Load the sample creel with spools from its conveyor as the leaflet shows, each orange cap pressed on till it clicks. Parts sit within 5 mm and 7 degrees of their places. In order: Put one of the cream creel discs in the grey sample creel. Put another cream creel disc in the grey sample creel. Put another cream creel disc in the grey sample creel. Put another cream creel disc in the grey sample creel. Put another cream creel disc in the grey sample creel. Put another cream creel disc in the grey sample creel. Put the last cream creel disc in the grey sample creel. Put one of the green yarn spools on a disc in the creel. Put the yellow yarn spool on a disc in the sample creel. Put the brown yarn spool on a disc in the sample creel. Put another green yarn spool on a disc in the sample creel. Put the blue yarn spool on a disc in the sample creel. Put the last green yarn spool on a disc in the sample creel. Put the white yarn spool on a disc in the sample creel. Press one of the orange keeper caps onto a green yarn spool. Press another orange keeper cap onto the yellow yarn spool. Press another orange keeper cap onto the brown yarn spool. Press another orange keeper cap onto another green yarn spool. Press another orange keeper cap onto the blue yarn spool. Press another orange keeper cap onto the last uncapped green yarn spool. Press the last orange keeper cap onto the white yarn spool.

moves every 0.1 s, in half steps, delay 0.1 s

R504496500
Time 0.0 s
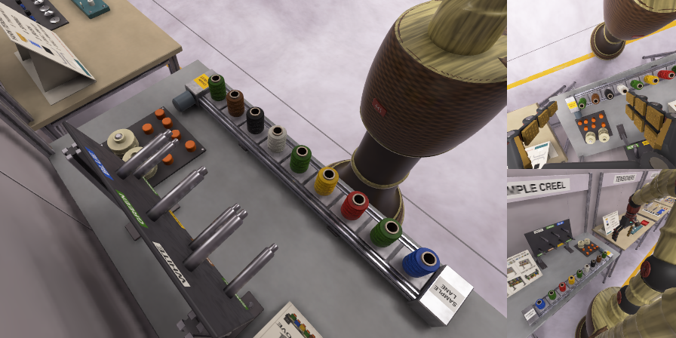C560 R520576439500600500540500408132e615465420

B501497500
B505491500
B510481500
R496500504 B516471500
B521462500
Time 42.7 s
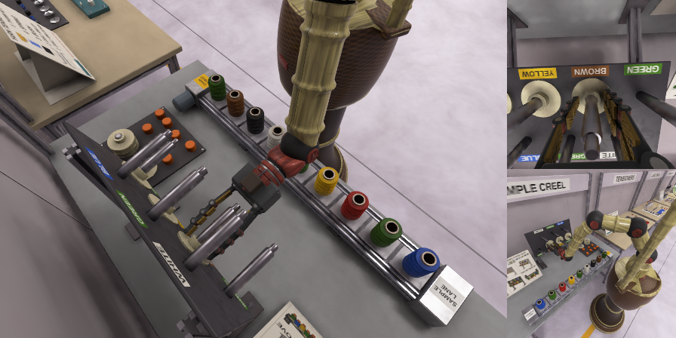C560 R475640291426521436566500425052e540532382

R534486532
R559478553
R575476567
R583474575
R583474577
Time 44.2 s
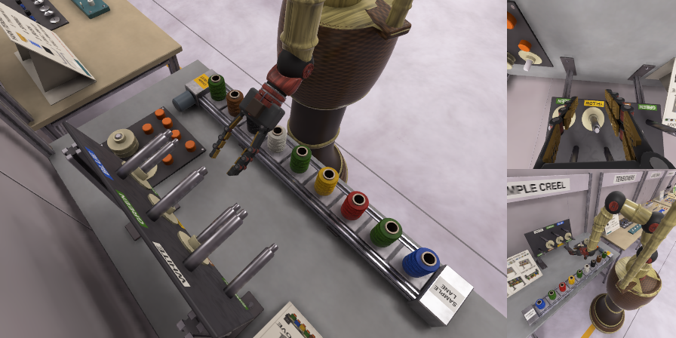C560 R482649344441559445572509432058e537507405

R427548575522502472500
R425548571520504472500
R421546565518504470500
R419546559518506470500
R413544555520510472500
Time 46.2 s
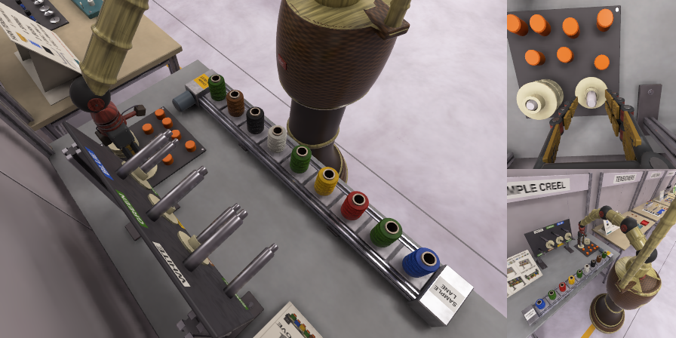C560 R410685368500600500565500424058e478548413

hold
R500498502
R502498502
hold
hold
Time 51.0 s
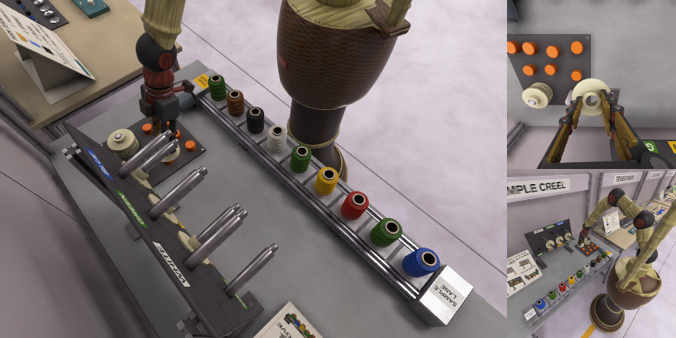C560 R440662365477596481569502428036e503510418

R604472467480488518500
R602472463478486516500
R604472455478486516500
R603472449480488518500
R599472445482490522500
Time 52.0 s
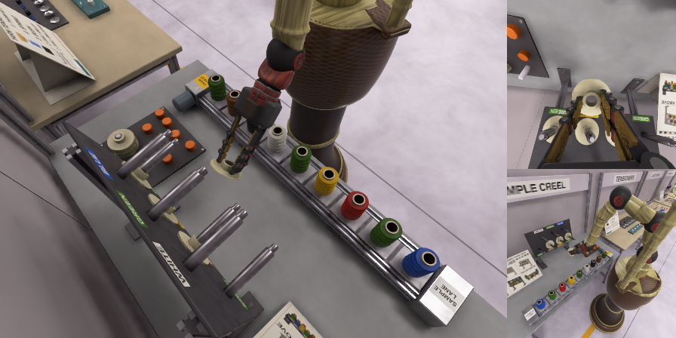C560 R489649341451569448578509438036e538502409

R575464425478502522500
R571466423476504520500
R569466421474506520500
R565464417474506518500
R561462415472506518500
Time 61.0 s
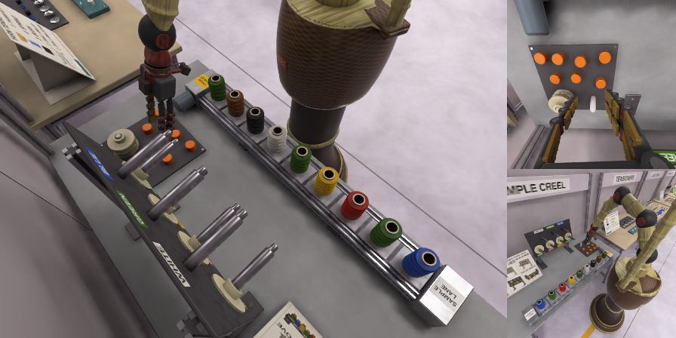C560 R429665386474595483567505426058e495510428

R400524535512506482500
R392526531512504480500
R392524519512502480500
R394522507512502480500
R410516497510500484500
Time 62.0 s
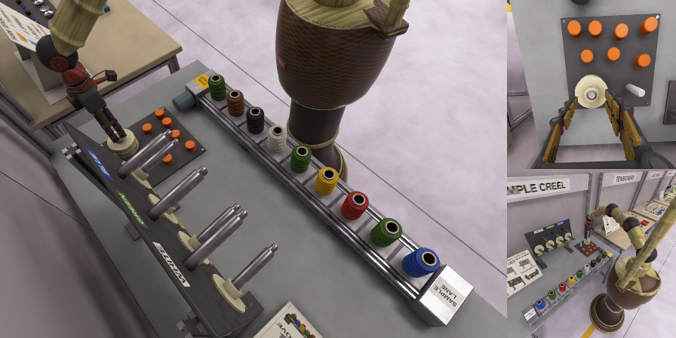C560 R389675391501600500566499425058e470545427

hold
R500498502
hold
hold
R502510504
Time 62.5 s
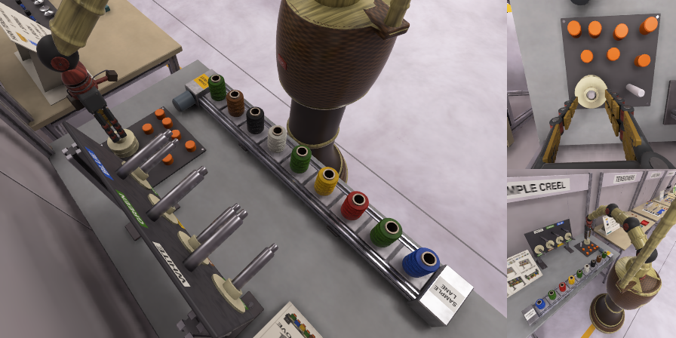C560 R390675391500600500566500425058e470546427

R502530504
R502544504
R502540502
R500522502
R502506502
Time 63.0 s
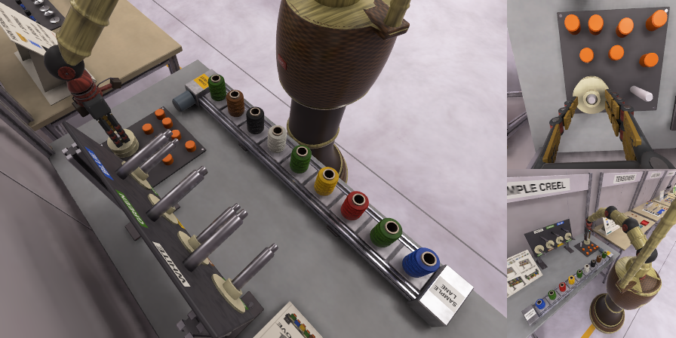C560 R389683391500600500566500425058e468552427

R502496504
R504496504500500500464
hold
hold
hold
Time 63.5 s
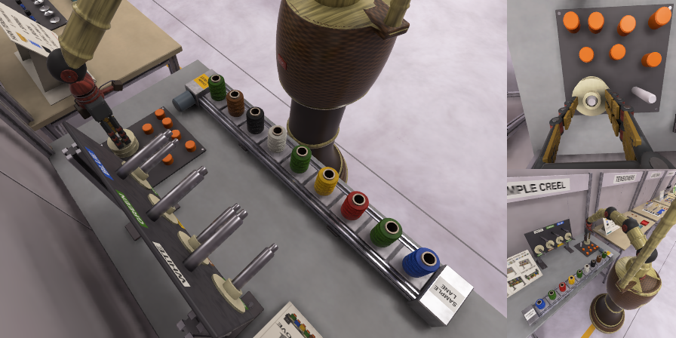C560 R390684391500600500566500425058e468553427

hold
hold
hold
hold
hold
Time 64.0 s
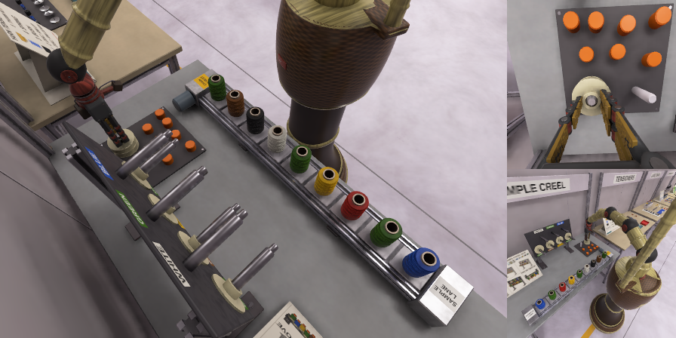C560 R389684391500600500566500425037e468553427

hold
hold
R502480502
R502458502
R502442502
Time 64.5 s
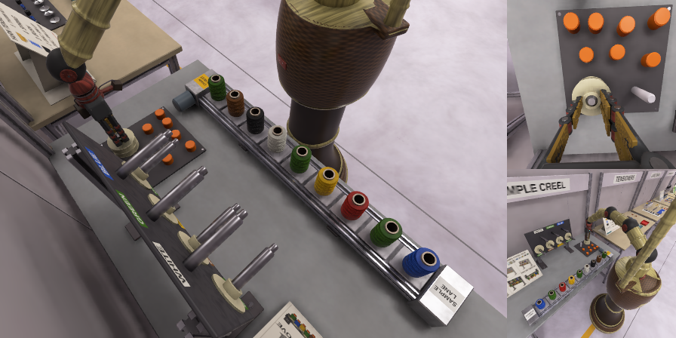C560 R389682391500600500566500425036e468552427

R502446504
R502464504
R500482504
hold
hold
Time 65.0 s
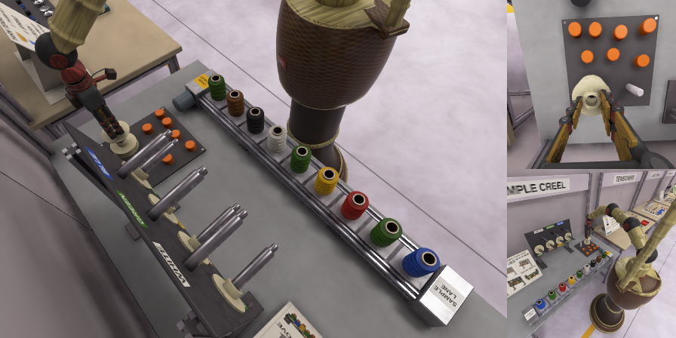C560 R389674391500600500566500425036e470545427

R502496502
R508486502498500504500
R522464498494502512500
R540440494490502520500
R562426491488502526500
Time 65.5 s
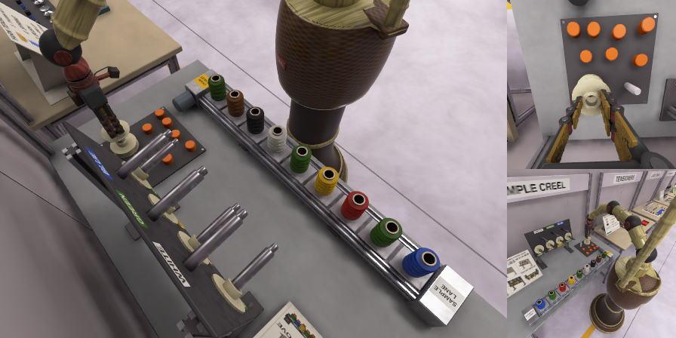C560 R391670390495600497565501424036e472540428

R576424489486500528500
R584426485484500528500
R586428481482500528500
R586430477480498530500
R586430477480498530500
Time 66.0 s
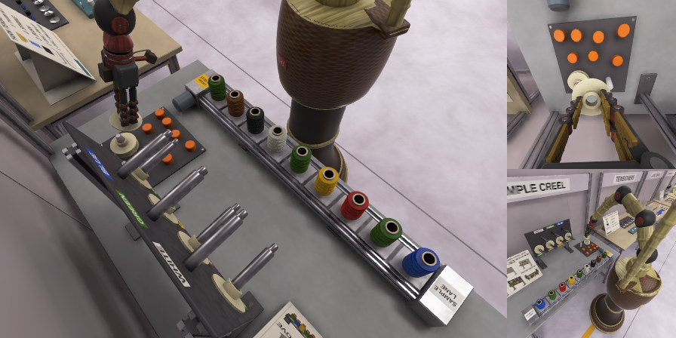C560 R411652386469594483563507423036e492510431

R584434477480496526500
R580438475480496524500
R580442471478496524500
R584438463478494526500
R588434459478494528500
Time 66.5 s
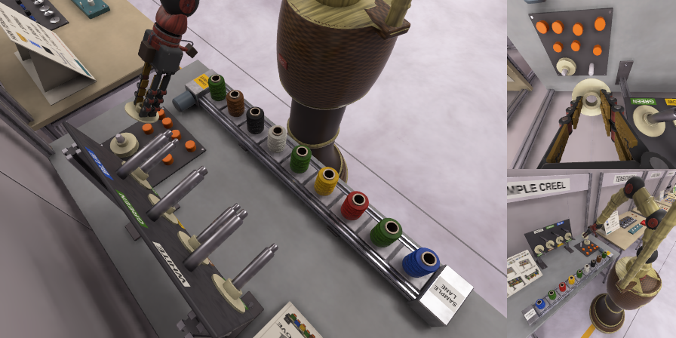C560 R432636379449579466564508423036e512494435

R588434457478496530500
R587436453476496530500
R585436449474496528500
R581438443472496526500
R577440437472496526500
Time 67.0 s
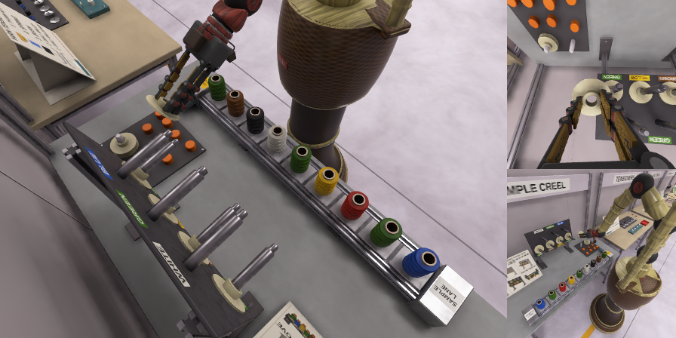C560 R454620367433555450564509423036e530487435

R573442429470496526500
R567444421468494524500
R555454423470494520500
R539464432476496516500
R522478456482498510500
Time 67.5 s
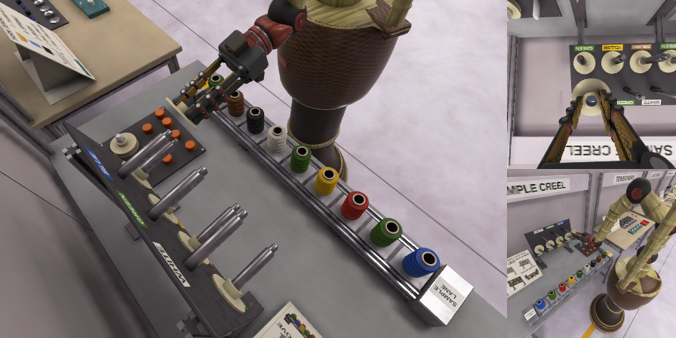C560 R471607349426526438565502424036e541491427

R510488480
hold
R502496504500498500500
hold
hold
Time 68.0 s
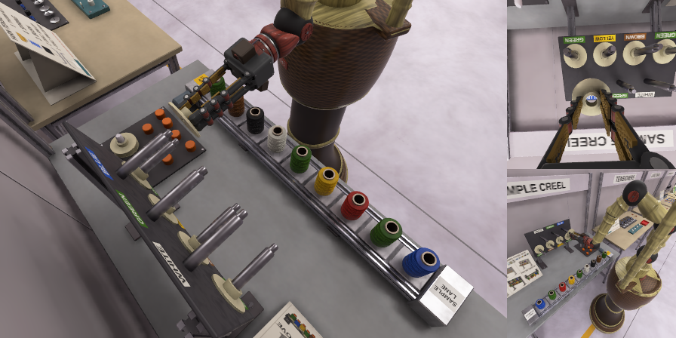C560 R473605344426521436566500425036e542493423

hold
hold
R500496502
R500496502
Re488498472
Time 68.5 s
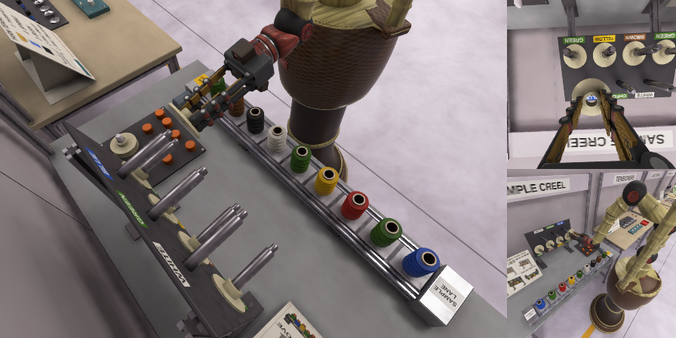C560 R473605344426521436566500425036e542494423

Re488498472
hold
hold
R484500490
R468502480
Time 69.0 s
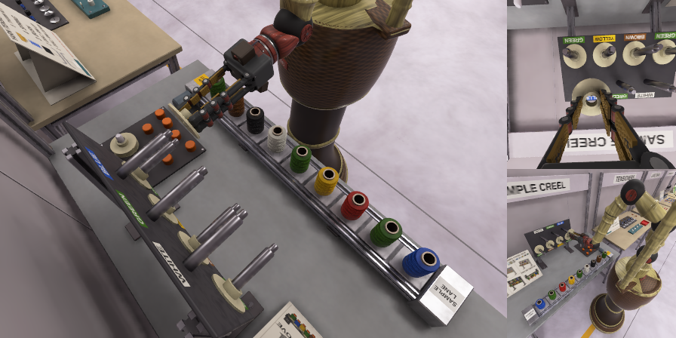C560 R472606344426521436566500425036e541493421

R460504474
R466504476
R474504480
R474504480
R466504474
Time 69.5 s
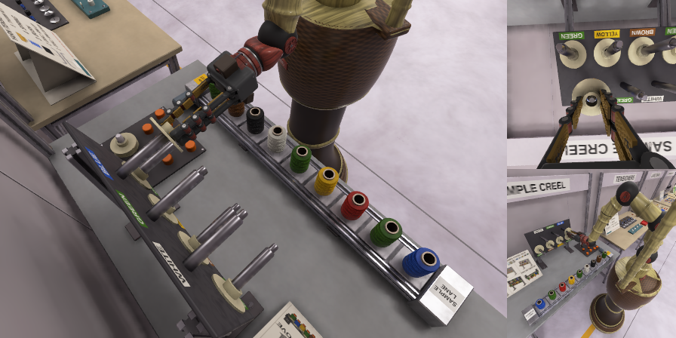C560 R464608337426521436566500425036e536496417

R456508464
R446512455
R441514451
R441512451
R446510455
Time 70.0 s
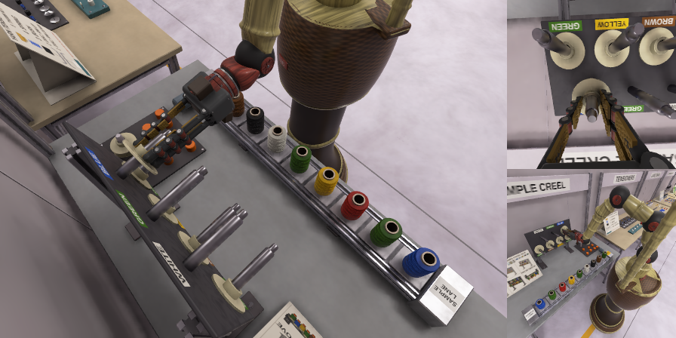C560 R451611325426521436566500425036e529503412

R462506468
R476502484500500500516
R490496496
hold
hold
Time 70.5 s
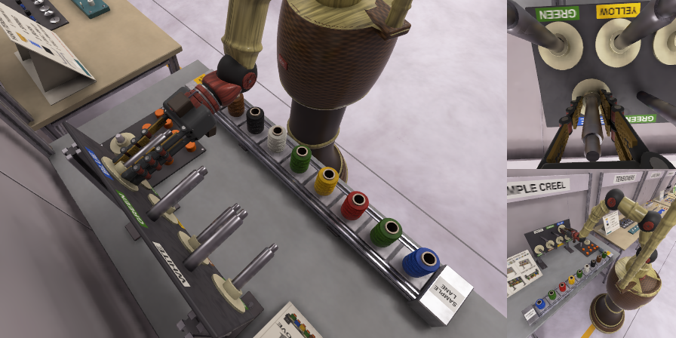C560 R443613319426521436566500425036e524508408

hold
hold
hold
hold
hold
hold
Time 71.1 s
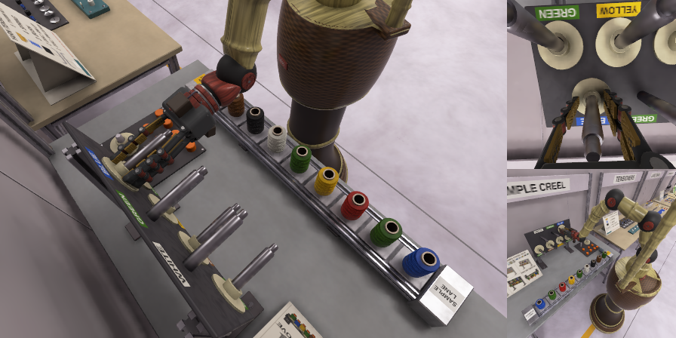C560 R443613319426521436566500425052e524508408

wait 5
R526488524
R552482547
R573474567
R583472575
R587472577
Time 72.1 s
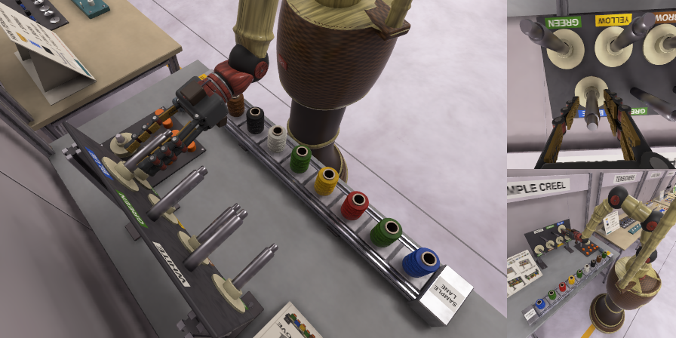C560 R451611326426521436566500425052e529503412

R581478579502500500506
R549496587512500494500
R511520594522500486500
R471538596528502480500
R447552591530504478500
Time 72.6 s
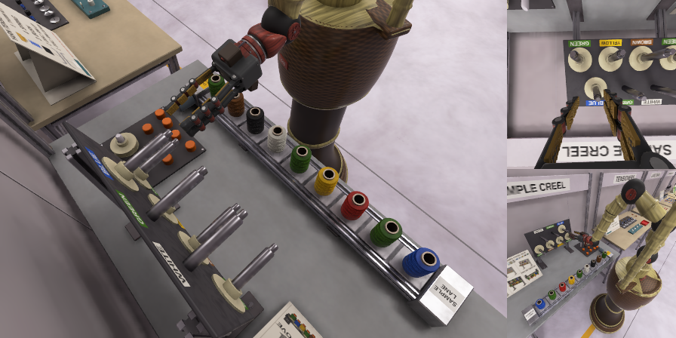C560 R466609347428529437566503425052e537492424

R435558581530504476500
R433562575530504474500
R433560569528506472500
R429560565526506472500
R427564561524504472500
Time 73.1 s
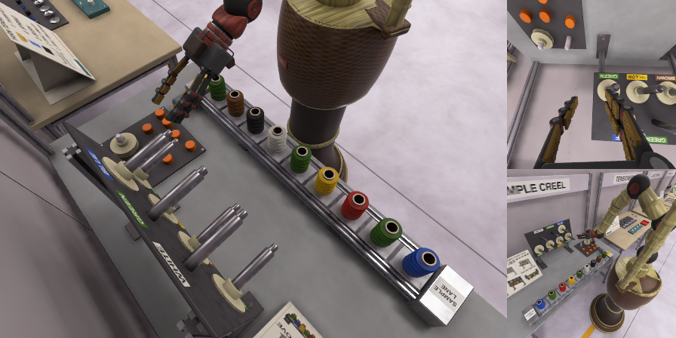C560 R450624366435558450565509425058e527489432

R423566557522504470500
R421566553522506470500
R423566549522506472500
R432562541522506476500
R438554533520506478500
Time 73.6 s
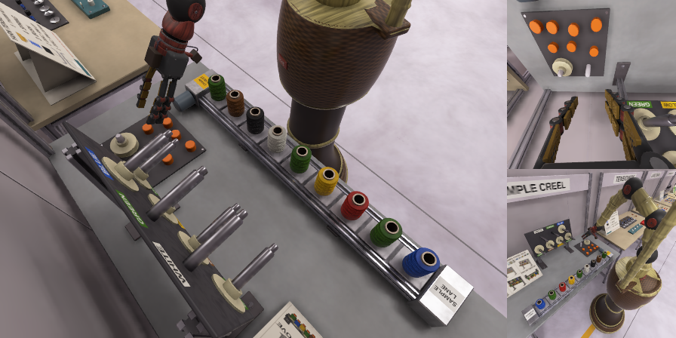C560 R430642380452581467565507424058e509496433

R438552529518504478500
R430560531518504474500
R420568533518502472500
R416572529518502470500
R418574523518500470500
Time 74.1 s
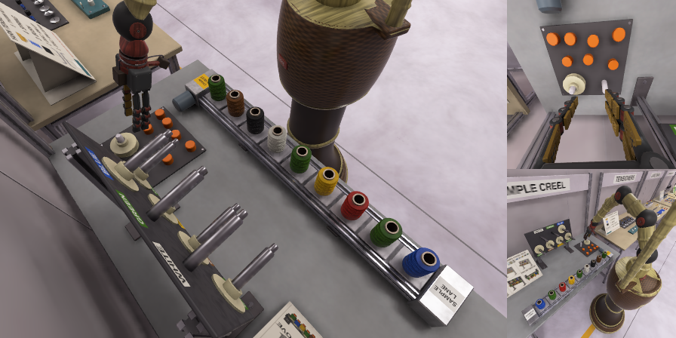C560 R412659387471594483564506423058e491512430

R422570517518500472500
R430564513516500474500
R440554511512500478500
R456542510508500484500
R476522506504498492500
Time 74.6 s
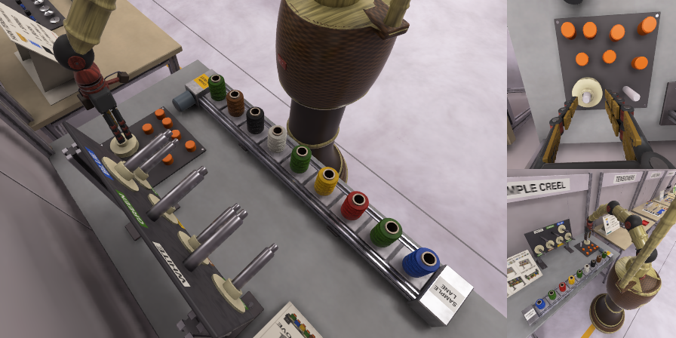C560 R393677390496600498565501424058e472542427

hold
hold
hold
R502500502
R500518502
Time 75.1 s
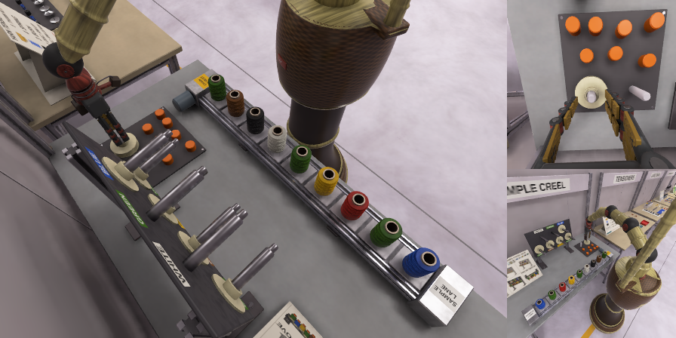C560 R390680391500600500566500425058e469549427

R502538502
R504544504
R504534504
R502514502
hold
